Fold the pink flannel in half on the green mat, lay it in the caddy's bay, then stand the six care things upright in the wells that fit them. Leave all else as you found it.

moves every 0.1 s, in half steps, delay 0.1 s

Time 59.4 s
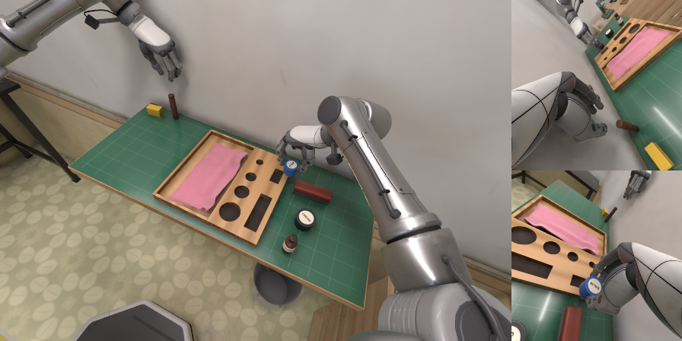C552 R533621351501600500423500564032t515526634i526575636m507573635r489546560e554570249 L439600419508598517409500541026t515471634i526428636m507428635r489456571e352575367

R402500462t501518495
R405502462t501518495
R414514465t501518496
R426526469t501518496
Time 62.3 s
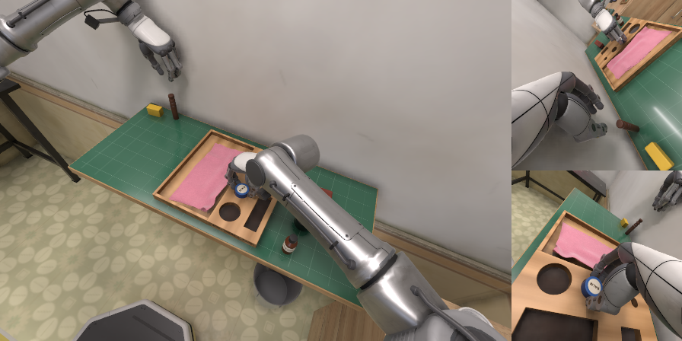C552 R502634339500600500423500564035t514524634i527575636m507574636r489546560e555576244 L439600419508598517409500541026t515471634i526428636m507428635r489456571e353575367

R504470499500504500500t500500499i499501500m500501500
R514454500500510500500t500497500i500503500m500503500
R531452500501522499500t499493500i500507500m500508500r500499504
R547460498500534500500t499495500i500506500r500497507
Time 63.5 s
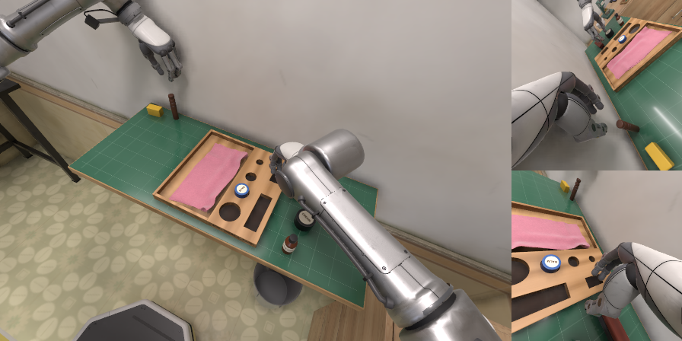C552 R528622340500600500475500597048t513518634i526583635m507583636r489544571e558568231 L439600419508598517409500541026t515471634i526428636m507428635r489456571e353575367

R554494500501540499500
R554496500500540500500
R552496501500538500500
R552498501500538497500e500502508
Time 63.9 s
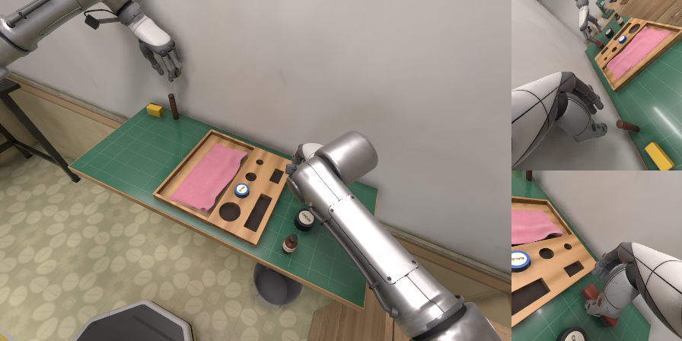C552 R540621340499600500505500600048t513518634i526583635m507583636r489544571e558568228 L439600419508598517409500541026t515471634i526428636m507428635r489456571e353575367

R552502501500538497500
R548506500501534499500
R534516500501526499500
R520522500500516497500
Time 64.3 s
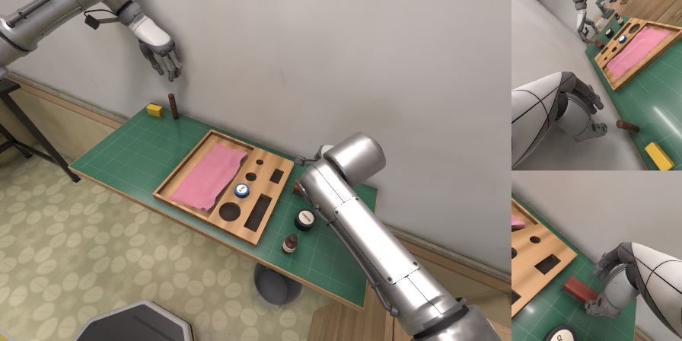C552 R552622341500600500531500595048t513518634i526583635m507583636r489544571e558569228 L439600419508598517409500541026t515471634i526428636m507428635r489456571e353575367

R508516500
R501504499500502500500
hold
hold
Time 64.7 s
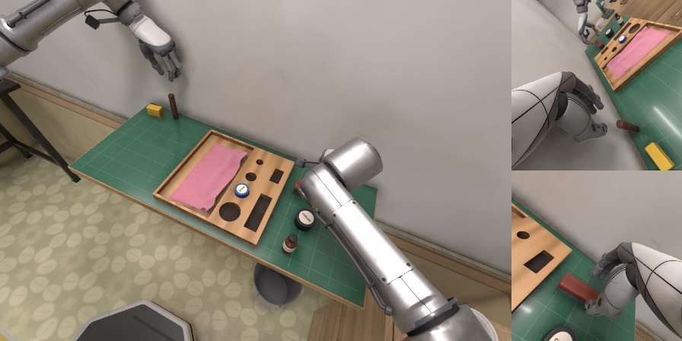C552 R554625341500600500536500593048t513518634i526583635m507583636r489544571e558571228 L439600419508598517409500541026t515471634i526428636m507428635r489456571e353575367

R494518500t500501500
R493540501
R496550501501500499500
R497542500
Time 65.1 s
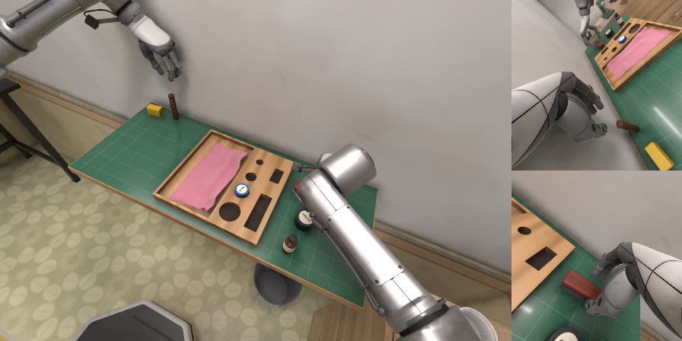C552 R553631341500600500536500593048t513519634i526583635m507583636r489544571e558574229 L439600419508598517409500541026t515471634i526428636m507428635r489456571e353575367

R497524497
hold
hold
hold
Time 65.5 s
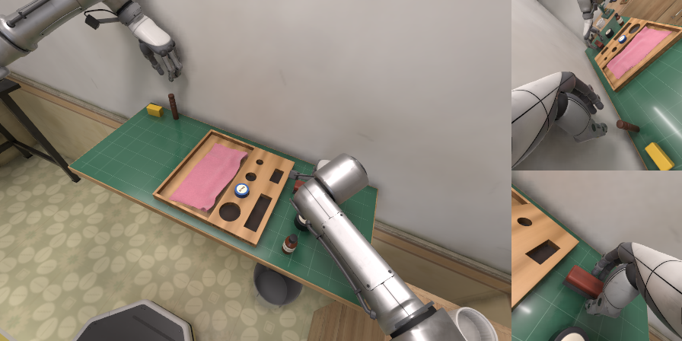C552 R553636341501600500536499593047t513519634i526583635m507583636r489544571e558577229 L439600419508598517409500541026t515471634i526428636m507428635r489456571e353575367

Rt500501500i500498500m500498500
Rt501504501i500495500m500494500
Rt501504500
Rt501504500i500495500m500494500
Rt501505500i500495500m500494500
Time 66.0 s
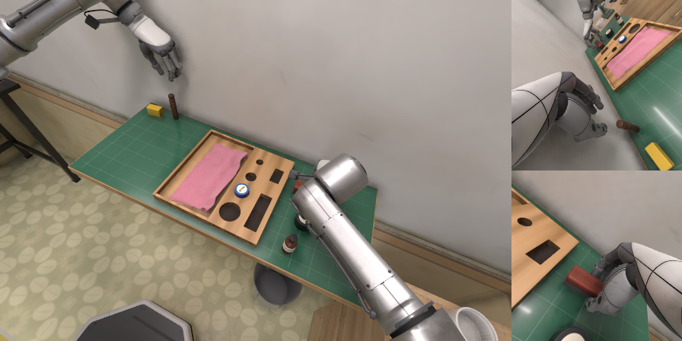C552 R553636341500600500536499593039t514523634i526578635m507577636r489544571e558577229 L439600419508598517409500541026t515471634i526428636m507428635r489456571e353575367

Ri500495500m500494500
Rt501504500i500495500m500494500
Rt501504500i500495500m500499499
Rt500499500i500495500
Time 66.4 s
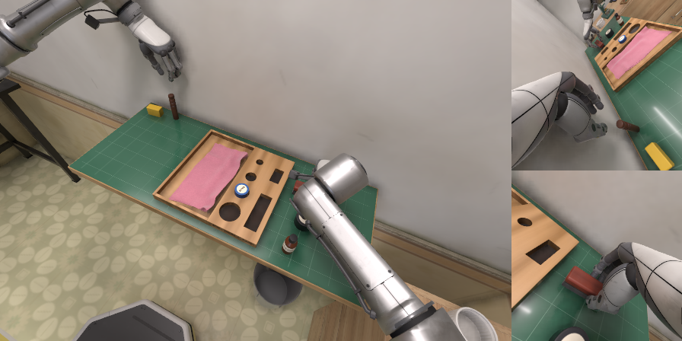C552 R553636341501600500536499593030t515526634i526572636m507572636r489544571e558577229 L439600419508598517409500541026t515471634i526428636m507428635r489456571e353575367

Rt500503500i499498500m500496499
Rt501510497i499496498m499492498r500500498
Rt502519495i498493497m499490497r500500497
Rt502521494i499492497r500500497
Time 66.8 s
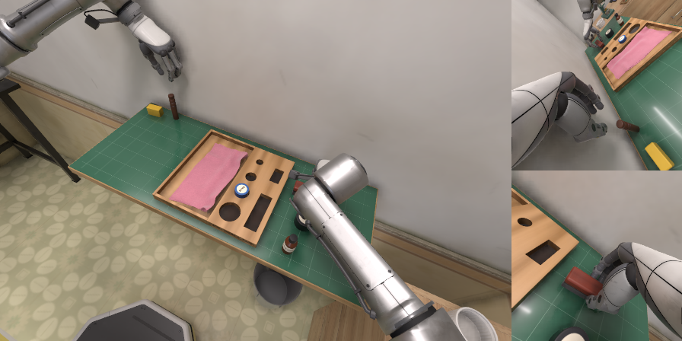C552 R553636341501600500536499593028t515527634i526571635m507571635r489544570e558577229 L439600419508598517409500541026t515471634i526428636m507428635r489456571e353575367

R496494499t502519495m500491497r500500497
R493476496500496500500t501519495r500500497
R489456494500488500500t501518495m500490496r500500497
R477452489500476500500t501518495r500501497
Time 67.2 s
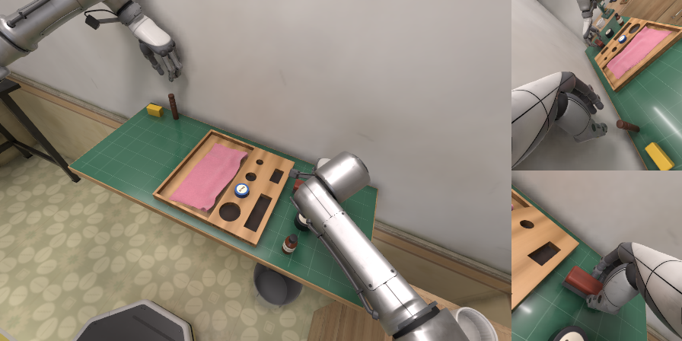C552 R552633341500600500533500594027t515528634i526571635m507571635r489544566e558576228 L439600419508598517409500541026t515471634i526428636m507428635r489456571e353575367

R467460485500468500500t501518495r500501497
R465472485500464500500t501519495r500501497
R463480486500462500500t501519495r500501497e501474496
R462486485500462500500t501518495i499492498
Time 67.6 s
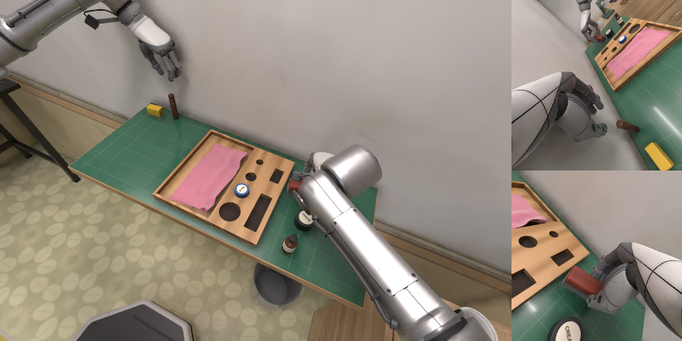C552 R546626338501600501510499599027t515528634i526571635m507570635r489545563e558570225 L439600419508598517409500541026t515471634i526428636m507428635r489456571e352575367

R463490483499462501500t501518495r500501498
R463492483499462501500t501519495
R463494483500462500500t501519495
R462494482500462500500t501518495
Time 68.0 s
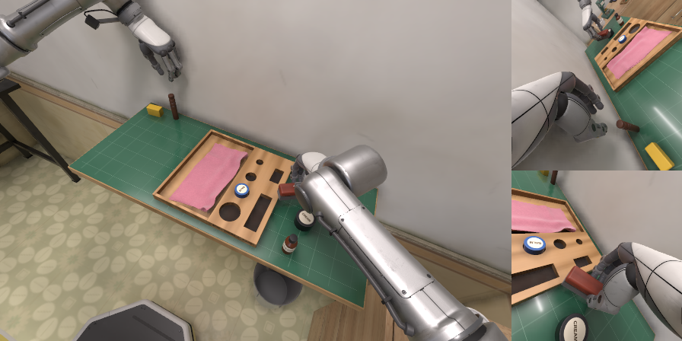C552 R538624335501600500482500598027t515528634i526571635m507570635r489546560e559565223 L439600419508598517409500541026t515471634i526428636m507428635r489456571e353575367

R463494483499462501500t501518495
R463494483499460501500t501518495
R463494483499460501500t501519495
R462494485500462500500t501518495
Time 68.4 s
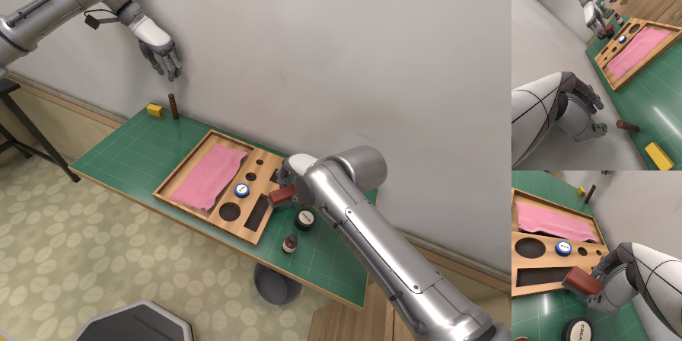C552 R531623332501600500455500589027t515527634i526571635m507570635r489546560e559564223 L439600419508598517409500541026t515471634i526428636m507428635r489456571e353575367

R462494485500462500500t501518495
R463496483497462500500t501518495
R463496483497462500500t500518495
R463498483499462501500t500518495
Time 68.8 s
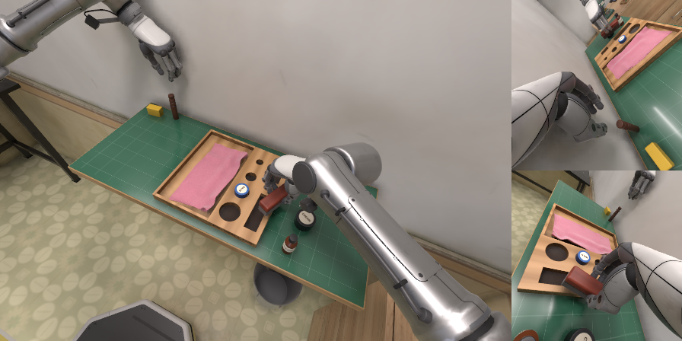C552 R523623328501600500432501573027t515527634i526571635m507570635r489546560e558564225 L439600419508598517409500541026t515471634i526428636m507428635r489456571e353575367

R463500483499462501500t500518495
R465504485499464501500t500518495
R466510486500466500500t500518495e499510530
R475520489500474500500t500518495
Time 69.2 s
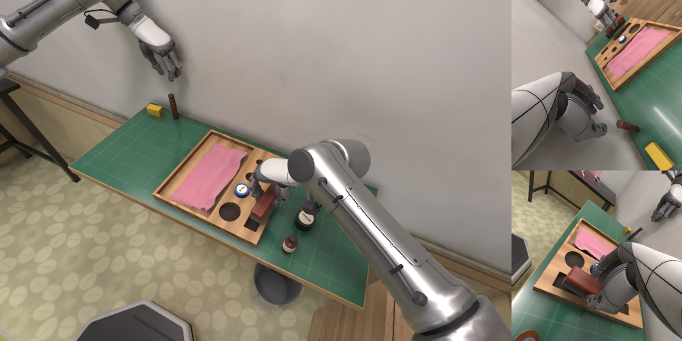C552 R516624325501600501414500552027t515527634i526571635m507570635r489546560e558566229 L439600419508598517409500541026t515471634i526428636m507428635r489456571e353575367

R483524492497484500500t500518495
R492516494497492500500t500518495
Rt500518495
Rt500518495
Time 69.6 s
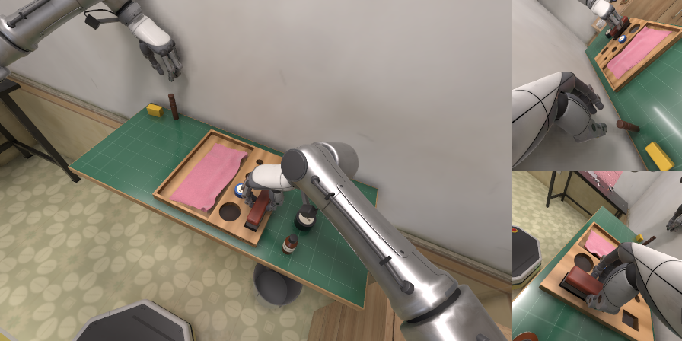C552 R513628324501600500409501542027t515527634i526571635m507570635r489546560e558568232 L439600419508598517409500541026t515471634i526428636m507428635r489456571e353575367

Rt500518495
R497500500t500518495
R496502501t500518495
R493506501t500518495
R493508501t500518495i499493498
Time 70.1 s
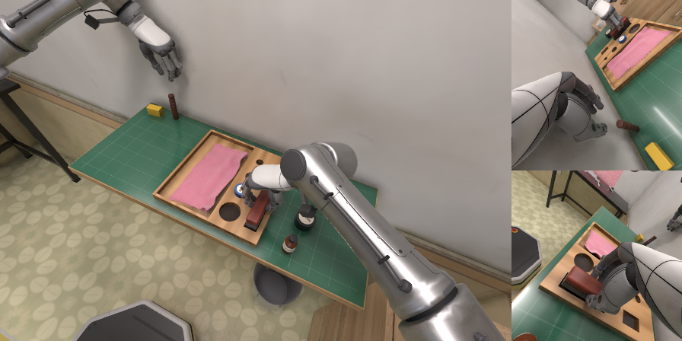C552 R513628324501600500409501542027t515527634i526571635m507570635r489546560e558568232 L439600419508598517409500541026t515471634i526428636m507428635r489456571e353575367

R496508501t500518495
R497508500t500518495
R499508499t500518495
R499510499t500518495
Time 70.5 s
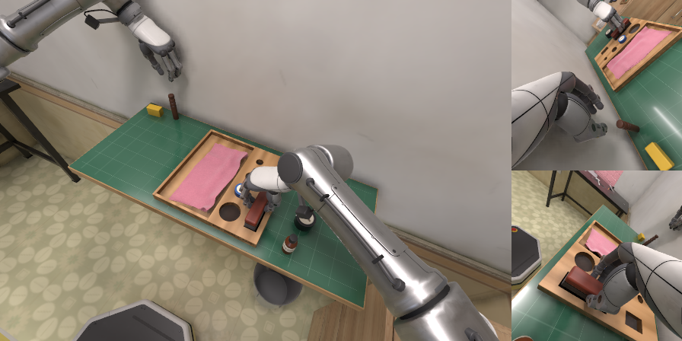C552 R512631324501600499409501542027t515527634i526571635m507570635r489546560e558570233 L439600419508598517409500541026t515471634i526428636m507428635r489456571e353575367

R499510499t500518495
R499510499t500518495
R499508499t500518495
R497504497t500518495
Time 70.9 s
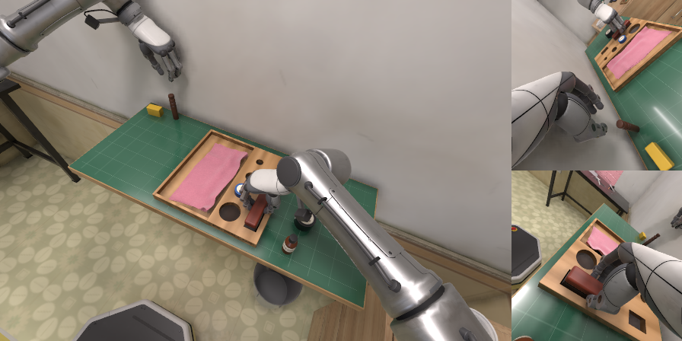C552 R512633325501600500409501542027t515527634i526571635m507570635r489546560e558571233 L439600419508598517409500541026t515471634i526428636m507428635r489456571e353575367

Rt500518496m499489496
Rt500518495
R499500499t500519495
Rt500515496i499495499m500492497
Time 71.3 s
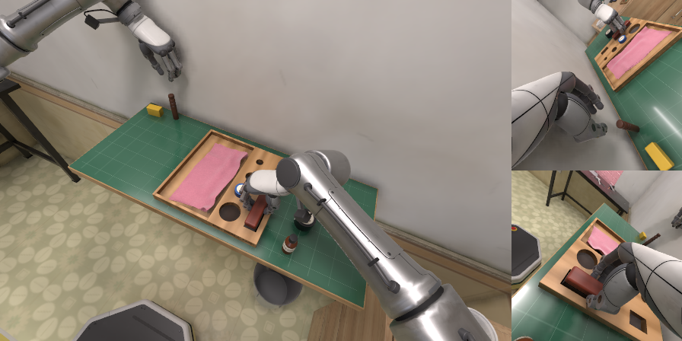C552 R512634324501600500409501542027t515527634i526570635m507570635r489546560e558571233 L439600419508598517409500541026t515471634i526428636m507428635r489456571e353575367

Rt500506499i500498500m500497499
R499498499t500499500i500501500m500501500
R499496499
R499492499i500501500m500501500
R501476499t500499500i500501500m500501500
R506458497t500498500i500503500m500502500
R531446494501492501500t499494500i500506500m500508500r500499503
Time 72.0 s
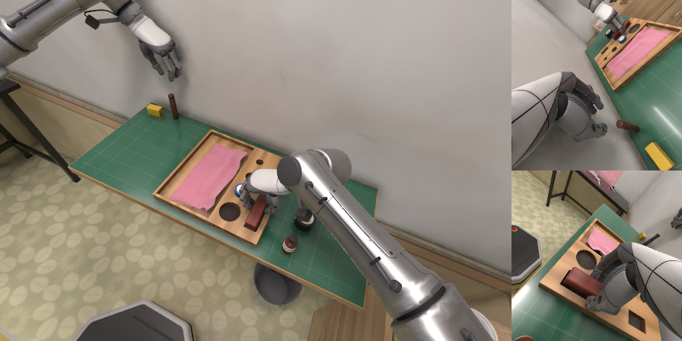C552 R513632324501600500409501542031t514525634i526572635m507572635r489546560e558570233 L439600419508598517409500541026t515471634i526428636m507428635r489456571e353575367

R562444489500484500500t499492500i500510500m500511500r500499506
R585460486500480500500t499494500i500509500r500499506
R598482484500478500500m500505500r500499506e500498506
R598500484499476501500r500499505e501504516
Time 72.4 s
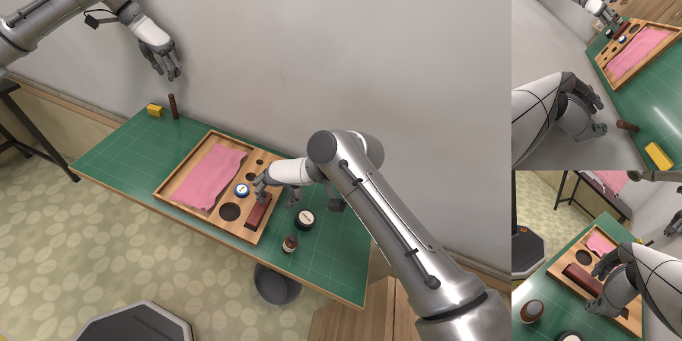C552 R524621323501600501406500533048t513518634i526582635m507582635r489545565e558566231 L439600419508598517409500541026t515471634i526428636m507428635r489456571e353575367

R590510486497478500500r500499504e499508524
R565520489499484499500
R538526493499490499500
R516520496
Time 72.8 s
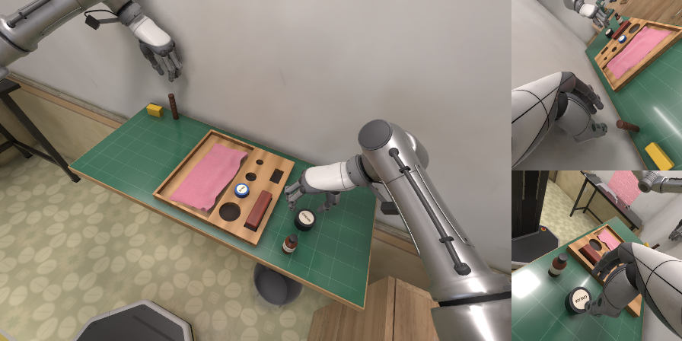C552 R543623320499600501402499519051t513517634i526584635m507584635r489544571e558567232 L439600419508598517409500541026t515471634i526428636m507428635r489456571e352575367

hold
Rr500500501
hold
Rt500499500i500502500m500502500
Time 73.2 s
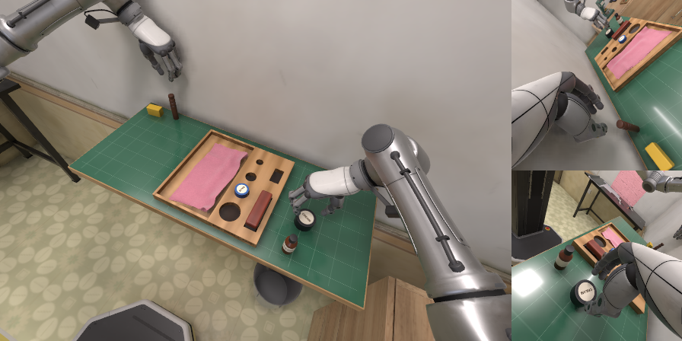C552 R545626319499600500401499517051t513517634i526584635m507584635r489544571e558569233 L439600419508598517409500541026t515471634i526428636m507428635r489456571e352575367

Rt499496500i500505500m500505500
Rt499492500i500508500m500508500
Rt499492500i500508500m500508500
Rm500505500
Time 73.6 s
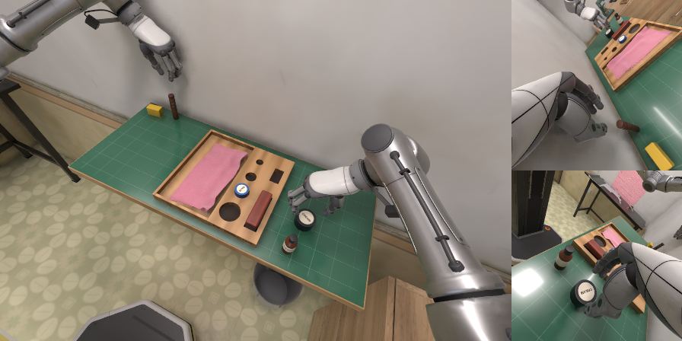C552 R545626320500600500401500517062t512512634i526590635m507590635r489544572e558569233 L439600419508598517409500541026t515471634i526428636m507428635r489456571e352575367

hold
R497500497
R497518500501500499500
R494538503
R494546503
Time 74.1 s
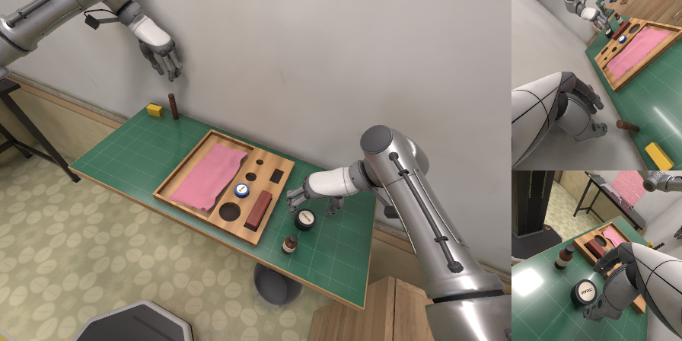C552 R545628320500600500401500517069t512508634i526594635m507594635r489544572e558569233 L439600419508598517409500541026t515471634i526428636m507428635r489456571e352575367

R497542500
R497524497
hold
hold
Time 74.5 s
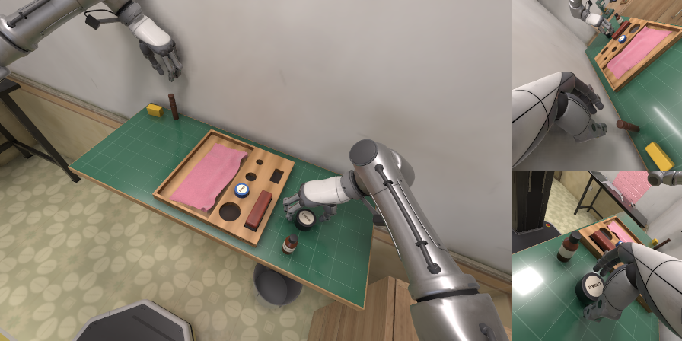C552 R545637320500600500401500517069t512508634i526594635m507594635r489544572e557574234 L439600419508598517409500541026t515471634i526428636m507428635r489456571e353575367

hold
Rt500501500i500498500m500499500
Rt501505500i500494500m500495500
hold
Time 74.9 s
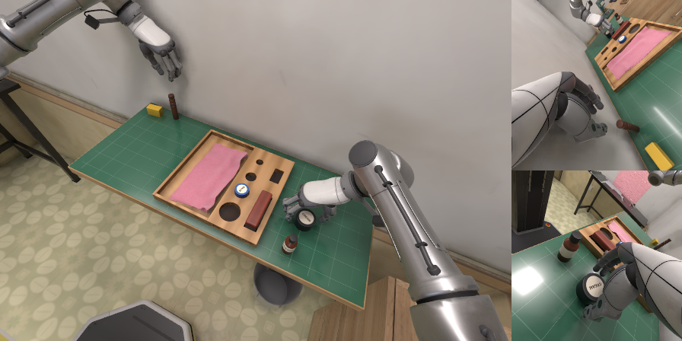C552 R545637320500600500401500517068t512509634i526593635m507593635r489544572e557574234 L439600419508598517409500541026t515471634i526428636m507428635r489456571e352575367

Ri500494500m500495500
Rt501504500i500495500m500495500
Rt501504500i500495500m500495500
Ri500495500m500495500
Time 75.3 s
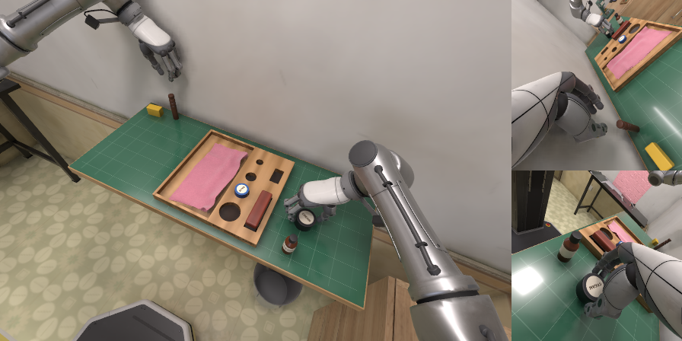C552 R545636320500600500401500517055t513514634i526585635m507586635r489544572e558574234 L439600419508598517409500541026t515471634i526428636m507428635r489456571e352575367

Rt501504500i500495500m500495500
Rt501504500i500501500m500495500
Rt500499500m500495500
Rt500503500i499498500m500499500
Rt501511499i499493500m500496499r500500497
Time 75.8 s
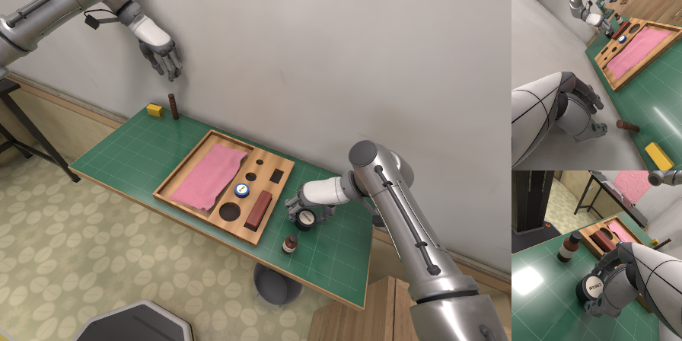C552 R545636320500600500401500517050t513516634i526583635m507581636r489544572e558574234 L439600419508598517409500541026t515471634i526428636m507428635r489456571e352575367

Rt501519497i499490499m500493497
Rt501520496m500491497r500500497
Rt501521496i499490498m500490497r500500497
Rt501520496i499489498r500500497
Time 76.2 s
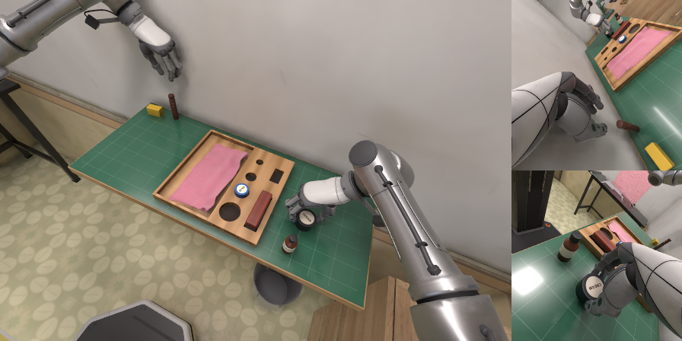C552 R545636320500600500401500517047t513518634i526581636m507581635r489544569e558574234 L439600419508598517409500541026t515471634i526428636m507428635r489456571e352575367

Rt501520496r500500497
Rt501520496r500501497
Rt501520497r500501497
R497496500t501520497r500501497
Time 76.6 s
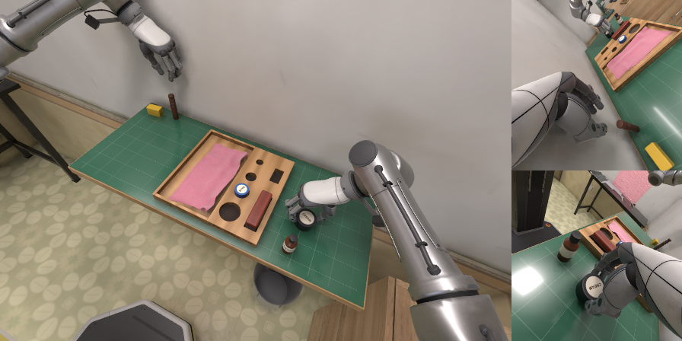C552 R545636320500600500401500517046t513518634i526581635m507580635r489544565e558574234 L439600419508598517409500541026t515471634i526428636m507428635r489456571e352575367

R496476499t501520497r500501497
R493452499500498500500t501520496
R473434499500492500500t501520496r500501498
R449426500500486500500t501520496r500501499e499470518 Le508500500
